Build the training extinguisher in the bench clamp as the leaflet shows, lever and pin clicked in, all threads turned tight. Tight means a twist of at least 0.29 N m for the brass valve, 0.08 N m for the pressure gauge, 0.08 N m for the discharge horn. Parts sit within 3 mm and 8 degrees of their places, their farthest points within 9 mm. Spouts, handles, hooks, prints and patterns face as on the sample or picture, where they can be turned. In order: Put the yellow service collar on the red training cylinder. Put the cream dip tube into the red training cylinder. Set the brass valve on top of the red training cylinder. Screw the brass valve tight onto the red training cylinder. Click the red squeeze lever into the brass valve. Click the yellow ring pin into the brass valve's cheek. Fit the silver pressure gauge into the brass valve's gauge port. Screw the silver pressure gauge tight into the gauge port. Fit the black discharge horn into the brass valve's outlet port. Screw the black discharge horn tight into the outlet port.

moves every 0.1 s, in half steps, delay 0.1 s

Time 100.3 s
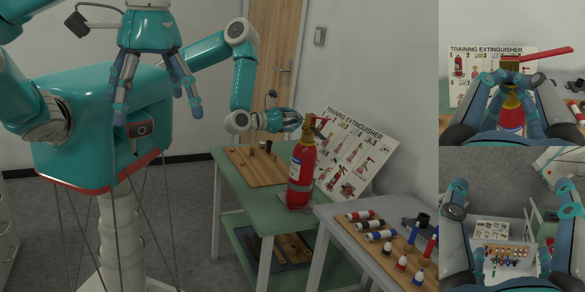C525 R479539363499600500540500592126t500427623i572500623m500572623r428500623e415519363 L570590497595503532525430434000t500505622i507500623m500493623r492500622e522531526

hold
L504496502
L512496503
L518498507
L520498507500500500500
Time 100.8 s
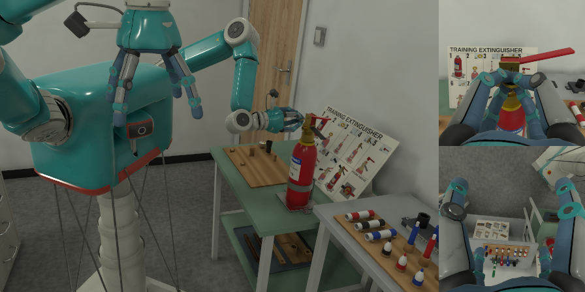C525 R479539363499600500540500592126t500427623i572500623m500572623r428500623e415519363 L571589498595503532525430433000t500505622i507500623m500493623r492500622e522531527

L522496507
L526496509
L526498509
L522496509
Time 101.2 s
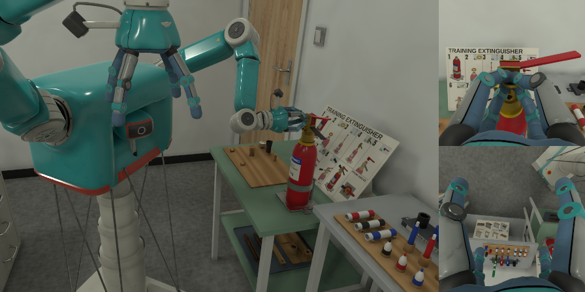C525 R478539363499600500540500592126t500427623i572500623m500572623r428500623e415519363 L575590499595503532525430433000t500505622i507500622m500494623r493500622e523531528

L524496509
hold
hold
L516496505
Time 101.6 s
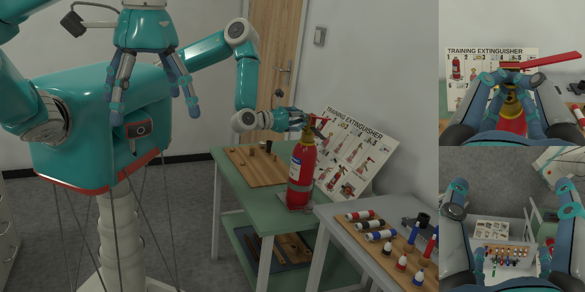C525 R478539363500600500540500592126t500427623i572500623m500572623r428500623e415519363 L575589499595504532525430433000t500505622i507500622m500494623r493500622e523532528

L508496504
L502496502
L496496500
L494496498
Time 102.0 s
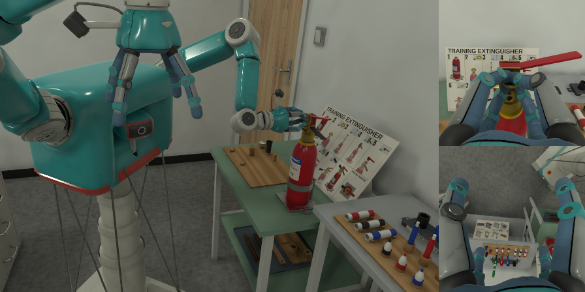C525 R479539363499600500540500592126t500427623i572500623m500572623r428500623e415519363 L575590499595503532525430433000t500505622i507500622m500494623r493500622e523531528

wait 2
Lt500486490i478500484m500522484r521500485
Lt500495495i488500491m500512491r511500492
Lt500513500i508500499m500491499r492500499
Lt500525501i523500501m500477501r477500501
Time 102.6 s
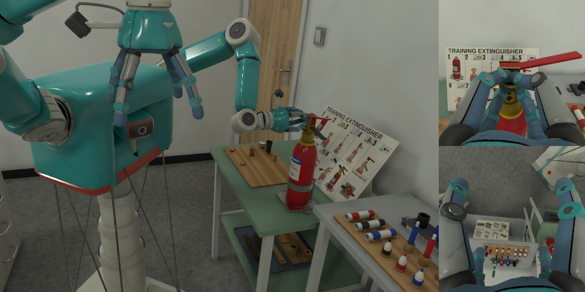C525 R479539363499600500540500592126t500427623i572500623m500572623r428500623e415519363 L575590499595503532525430434000t500506621i508500622m500493622r492500621e523531528

Lt500526502i526500501m500474501r474500501
L492496498t500519501i522500501m500476501r478500502
L482498497t500507500i510500500m500489500r490500500
L466500496498500504500i503500500m500497500r497500500
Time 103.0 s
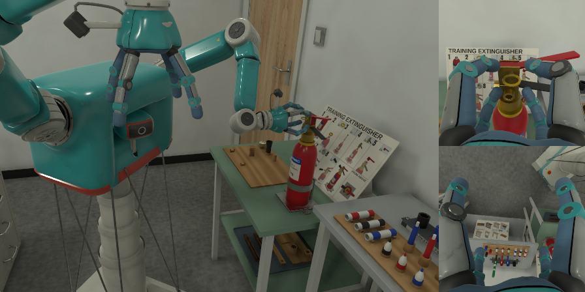C525 R479539363499600500540500592126t500427623i572500623m500572623r428500623e415519363 L573589498595503532525430433052t500533623i532500623m500467623r468500623e522531527

L444506505495498512500t500499500r501500500e494488502
L433516523489496523500e497484520
L451528555487496529500e507486556
L480536583486496531500e514492589
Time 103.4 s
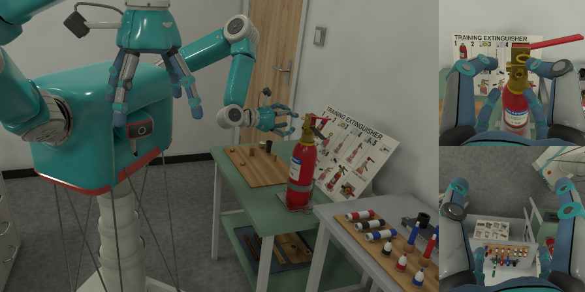C525 R479539363499600500540500592126t500427623i572500623m500572623r428500623e415519363 L561594503593519533536430438051t500532623i532500623m500468623r468500623e522528532

L497542598486496531500e511494606
L501542600486496531500
L499542598486496531500e501514632
L499542598486496531500e496540654
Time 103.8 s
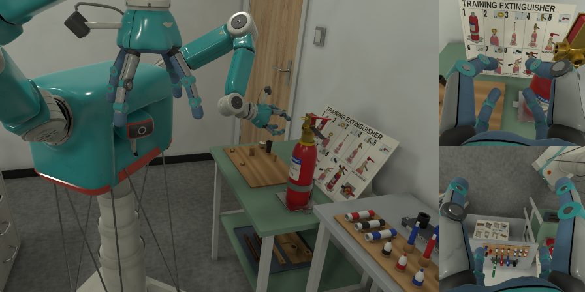C525 R479539363499600500540500592126t500427623i572500623m500572623r428500623e415519363 L561604524584543532554434447050t500532623i532500623m500468623r468500623e524529558

L501542600486496531500e480556665
L503540600486496531500e460552656
L501540600486496531500e441546639
L501540600485496529500e430542622
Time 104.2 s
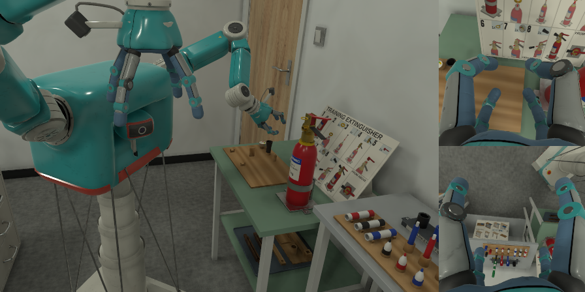C525 R479539363499600500540500592126t500427623i572500623m500572623r428500623e415519363 L562614545571565528569444455050t500532623i532500623m500468623r469500623e516540591

L501540600485496529500e423540606
L503540600486496531500e422534586
L503540600488496531500
L501542600488498531500
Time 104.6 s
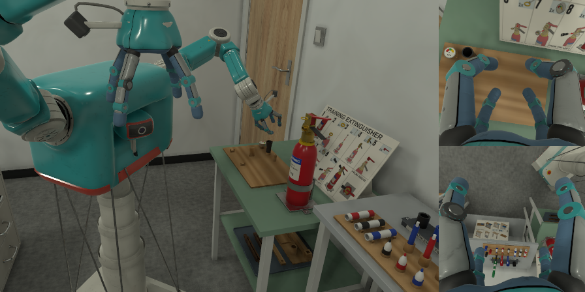C525 R479539363499600500540500592126t500427623i572500623m500572623r428500623e415519363 L562624567553582523582457463050t500532623i532500623m500468623r469500623e500547610

L501542598486498531500
L503542600486496531500
L503542600487496529500
L501542598487498529500
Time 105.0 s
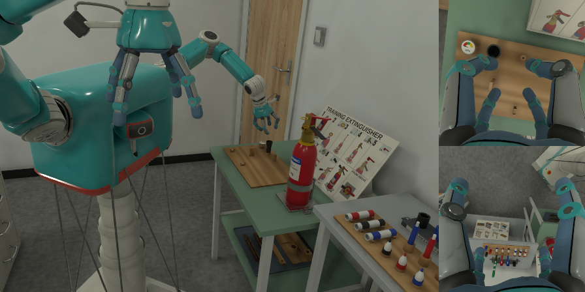C525 R479539363499600500540500592126t500427623i572500623m500572623r428500623e415519363 L563634588533593514591473469050t500532623i532500623m500468623r469500623e491550616

L501542600486498531500
L503544596486496531500
L502548582488496531500
L501550564487498527500
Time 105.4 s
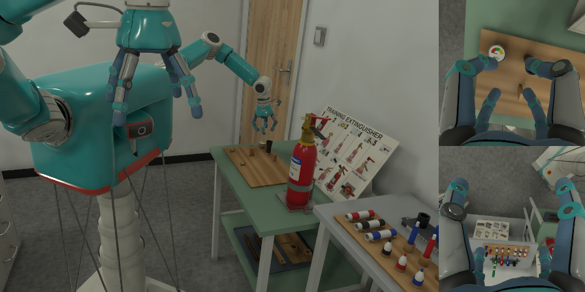C525 R479539363499600500540500592126t500427623i572500623m500572623r428500623e415519363 L563646609508600504596493474050t500532623i532500623m500468623r469500623e497551614

L502544536491498518500
L501536512495500512500
L500520500496500506500
hold
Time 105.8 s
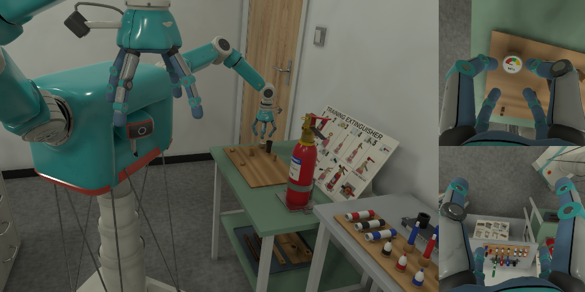C525 R479539363499600500540500592126t500427623i572500623m500572623r428500623e415519363 L563653612500600499597500474050t500532623i532500623m500468623r469500623e505555609

L498498498500500500500
hold
L498500500
L500510502
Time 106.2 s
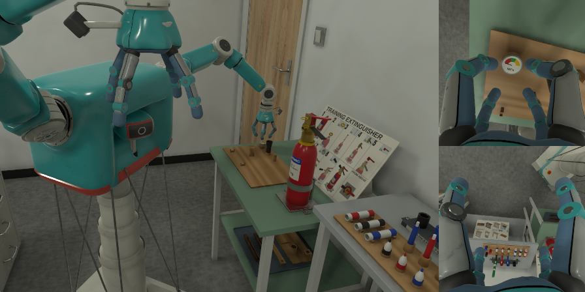C525 R479539363499600500540500592126t500427623i572500623m500572623r428500623e415519363 L563653612500600500597500474050t500532623i532500623m500468623r469500623e505556609

L500520502
L502532502500502500500
L500538500
L500530500
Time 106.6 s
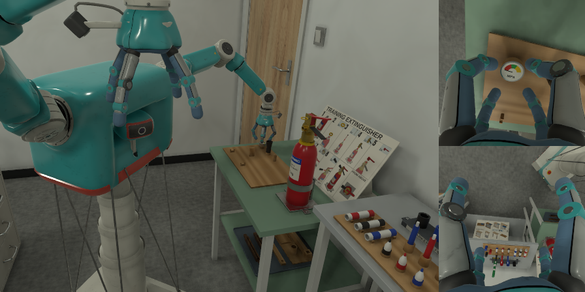C525 R479539363499600500540500592126t500427623i572500623m500572623r428500623e415519363 L563661612499600500596500473050t500532623i532500623m500468623r469500623e508559607

L500518500
L498508500
hold
hold
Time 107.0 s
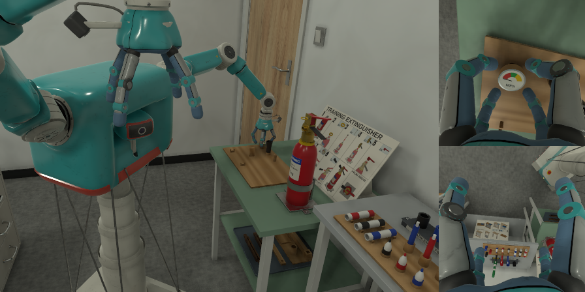C525 R479539363499600500540500592126t500427623i572500623m500572623r428500623e415519363 L563662612500600500596500474050t500532623i532500623m500468623r469500623e509561607

hold
Lt500496500i496500500m500504500r504500500
hold
Lt500496500i496500500m500504500r504500500
Lt500496500i496500500m500504500r504500500
Lt500496500i496500500m500504500r504500500
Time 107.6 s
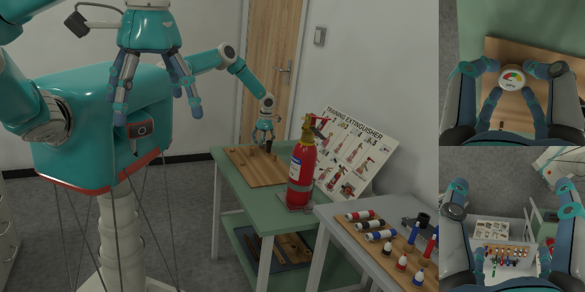C525 R479539363499600500540500592126t500427623i572500623m500572623r428500623e415519363 L563662612500600500596500473041t500527623i528500623m500472623r473500623e509561607

Lt500496500i496500500m500504500r504500500
Lt500496500i496500500m500504500r504500500
L500496502t500496500i496500500m500504500r504500500
L500482502t500500501i496500500m500504500r504500500
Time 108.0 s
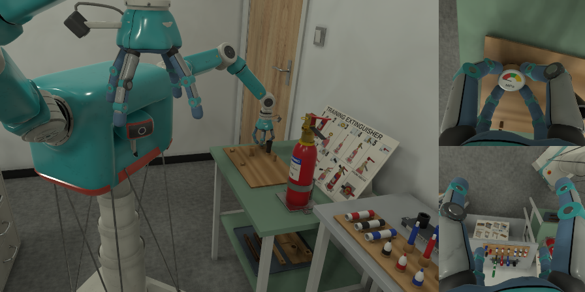C525 R479539363499600500540500592126t500427623i572500623m500572623r428500623e415519363 L563662612500600500596500473034t500523623i524500623m500476623r477500623e509561607

L498462500t500499500i499500500m500501500r501500500
L498434496502500498500t500494497i493500497m500508497r507500497
L497414488502500496500t500488494i486500493m500515493r515500493
L496414462503500488500t500485493i480500490m500520490r520500490
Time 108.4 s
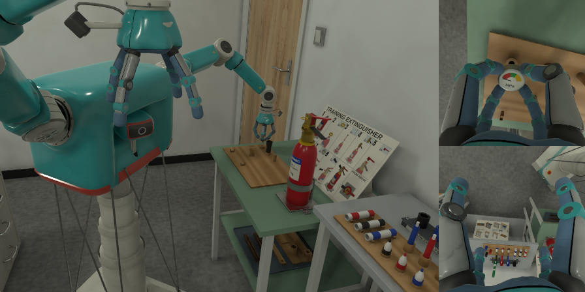C525 R479539363499600500540500592126t500427623i572500623m500572623r428500623e415519363 L563650611501600500596499473031t500522623i523500622m500477623r478500623e503554610

L495426434507500478500t500487494i482500492r519500491
L496442414510500469500
L495454406510500465500
L497462402510500463500
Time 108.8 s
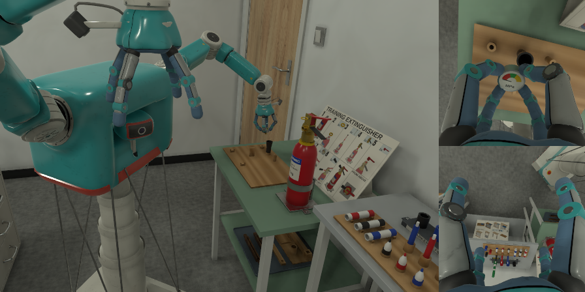C525 R479539363499600500540500592126t500427623i572500623m500572623r428500623e415519363 L563637595522597507594481473030t500521622i522500622m500478622r479500622e492550616

L497462400510500463500
L495462402510500463500
L495462402510500463500
L495464402510500463500
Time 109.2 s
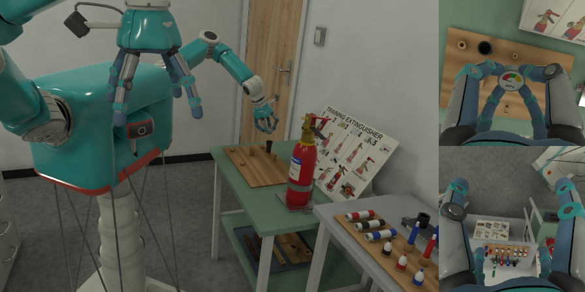C525 R479539363499600500540500592126t500427623i572500623m500572623r428500623e415519363 L562629574547587514586458470030t500521622i522500622m500478622r479500622e494550615

L495464402510500463500
L495462402510500463500
L497462402510500463500e585494428
L497464402510500463500e590494411
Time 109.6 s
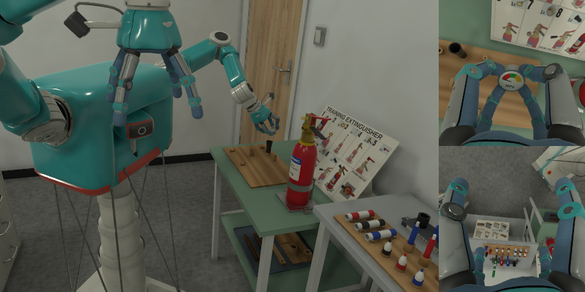C525 R479539363499600500540500592126t500427623i572500623m500572623r428500623e415519363 L562620550571567521570437465030t500521622i522500622m500478622r479500622e509549603

L495462402510500463500e589500393
L495462404510500463500e581508388
L495464404510500463500e572510374
L495466404510500463500e559496357
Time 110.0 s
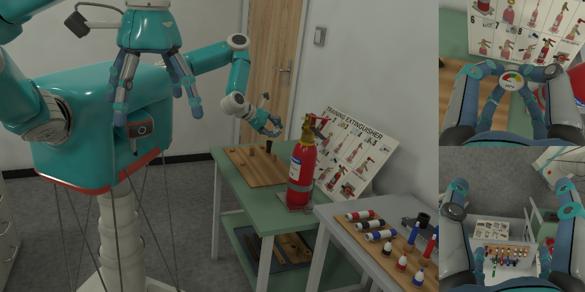C525 R479539363499600500540500592126t500427623i572500623m500572623r428500623e415519363 L561613531585547525553425460030t500521622i522500622m500478622r479500622e527550579

L497464402510500463500e540478340
L495464402512500463500e518468329
L495462404512500465500e496468334
L502462410510500465500e478470347
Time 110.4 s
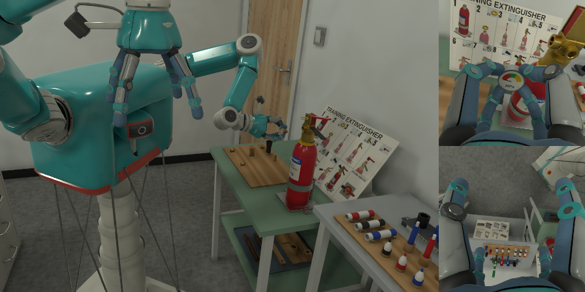C525 R479539363499600500540500592126t500427623i572500623m500572623r428500623e415519363 L561605510594520528532417454030t500521622i522500622m500478622r479500622e531544544

L508466422508500468500e467474365
L513472443507500476500e467480404
L516480465505500486500e473484439
L511488485504500494500e485492471
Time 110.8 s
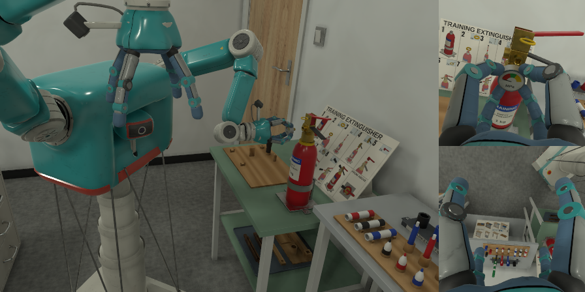C525 R479539363499600500540500592126t500427623i572500623m500572623r428500623e415519363 L564599497596501528516415449030t500521622i522500622m500478622r479500622e524539522

Le496498492
L498498502500500500500
hold
L500498502
L510498503498500498500
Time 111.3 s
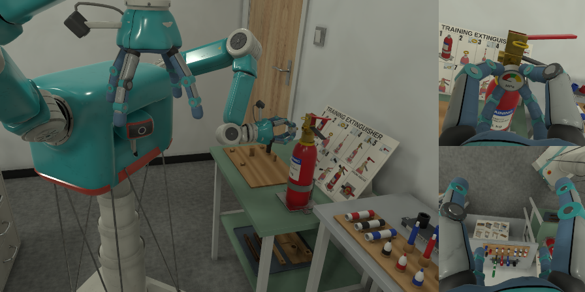C525 R479539363499600500540500592126t500427623i572500623m500572623r428500623e415519363 L564599497596500528515415449030t500521622i522500622m500478622r479500622e524539521

L520500507496500498500
L522500509
L520498509
L516496507
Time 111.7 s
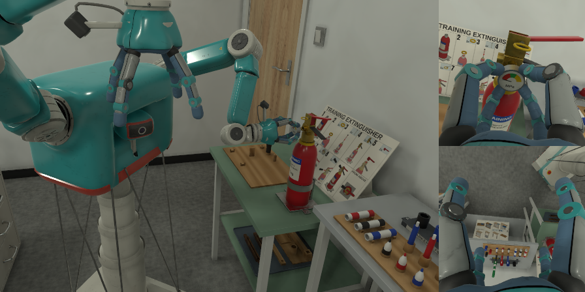C525 R479539363499600500540500592126t500427623i572500623m500572623r428500623e415519363 L569599498596500528514414450030t500521622i522500622m500478622r479500622e525539523

L514496505
hold
hold
hold
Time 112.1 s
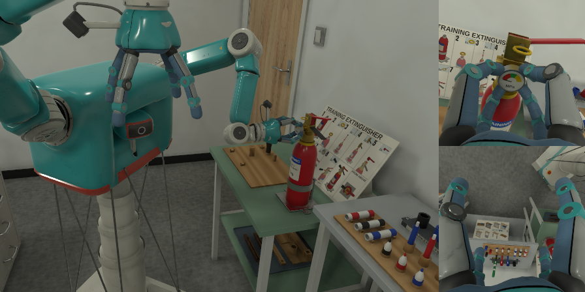C525 R479539363499600500540500592126t500427623i572500623m500572623r428500623e415519363 L570599499596500528514414450030t500521623i522500622m500478622r479500622e525539524

hold
L504500504520498505500
L504500504547498514500
L504500504573500522500i483501492m500517492
L504500504594500529500
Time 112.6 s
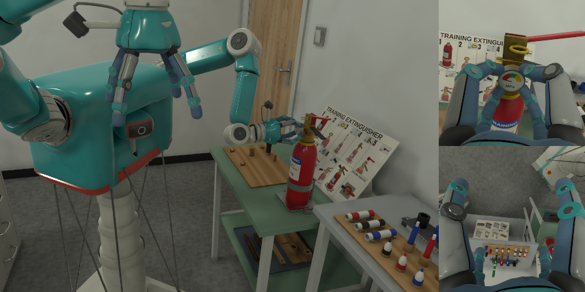C525 R479539363499600500540500592126t500427623i572500623m500572623r428500623e415519363 L570599499596499528521435427030t500521623i522500622m500478622r479500622e523537520

L504500502604498531500e468478454
L504500502604498531500
L504500504604500533500
L504500504604500533500e485492483
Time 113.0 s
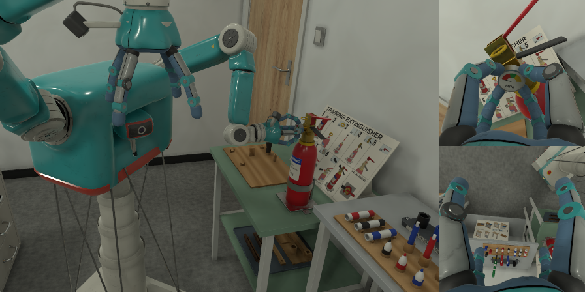C525 R479539363499600500540500592126t500427623i572500623m500572623r428500623e415519363 L570599499596499529529498404030t500521622i522500622m500478622r479500622e516532511

L504500504606498533500e500502500
L504500504606498533500e506504508
L504500504606500533500e498500498
L504500504604500533500e498500496
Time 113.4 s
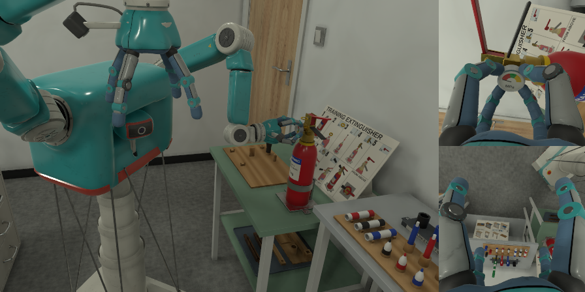C525 R479539363499600500540500592126t500427623i572500623m500572623r428500623e415519363 L570599499596500529521571433030t500521622i522500622m500478622r479500622e516532511

L502500504604500531500e502502502
L504500504604498531500e504502504
L504500504606498533500e502502502
L502498504606498533500e504502504
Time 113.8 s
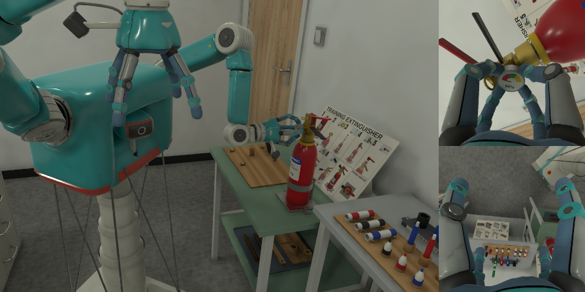C525 R479539363499600500540500592126t500427623i572500623m500572623r428500623e415519363 L570599499596499529500600502030t500521622i522500622m500478622r479500622e516532511

L502498504606500533500e500500500
L502500504604500533500e498500496
L502498504604498531500e502502502
L502498502606498531500e504504504
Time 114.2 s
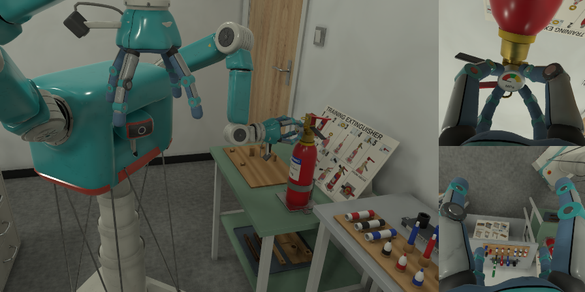C525 R479539363499600500540500592126t500427623i572500623m500572623r428500623e415519363 L570599499596499528480568570030t500521622i522500622m500478622r479500622e516532511

L502498502606498533500e502502502
L502498502604498533500e500500500
L502498502604500531500e500502498
L502498502606500531500e496498494
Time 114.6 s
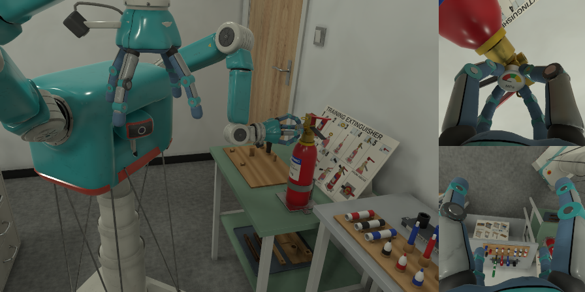C525 R479539363499600500540500592126t500427623i572500623m500572623r428500623e415519363 L570599499596500529471495596030t500521622i522500622m500478622r479500622e515532511

L502498502606498533500e498500496
L502498502598498529500
L502498502561500519500
L502498502524500507500e498500498
